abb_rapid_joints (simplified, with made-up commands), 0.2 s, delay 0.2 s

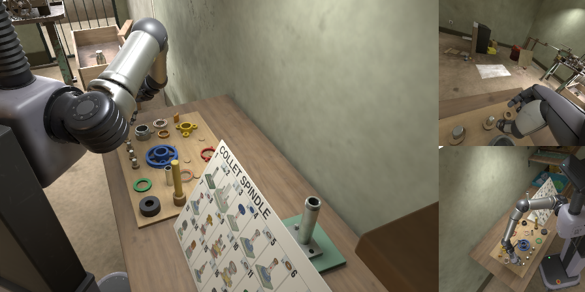R joints 112 -5 22 79 36 -47 -87, 437 93 91, -42 6 -91, 14 99 1, 17, tips 13 19 104, 13 60 105, 5 36 62, -9 34 55. Torso joints 844. Base. Camera -319 -584 730, 72 30 -62, 37 -93 -1
MoveAbsJ [112.2,-4.6,21.7,78.7,35.6,-47.1,-87.4], v10, fine, tool0;
g_MoveTo 17.0;
Set_thumb [12.9,18.6,104.4];
Set_index [13.2,60.0,105.1];
Set_middle [5.1,36.4,62.4];
Set_ring [-8.6,33.6,55.1];
Set_torso [844.5];
Set_base [0.0,0.0,0.0];

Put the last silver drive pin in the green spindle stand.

MoveAbsJ [108.5,-4.3,22.4,80.7,35.7,-42.3,-90.4], v150, fine, tool0;
g_MoveTo 17.4;
Set_thumb [13.0,18.4,104.4];
Set_index [13.1,59.2,105.1];
Set_middle [5.6,36.9,62.6];
Set_ring [-8.6,33.6,55.2];
